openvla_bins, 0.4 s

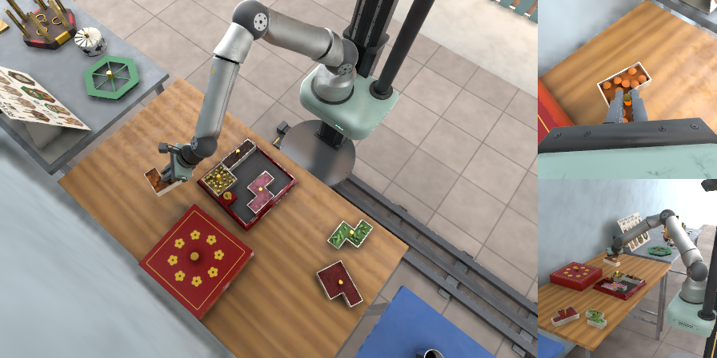R -341 -13 1124, -69 39 61, -17 -91 38, 12. Base. Camera 1141, 0 -39 -92

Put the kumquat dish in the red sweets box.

173 119 114 128 106 74 0 128 128 128
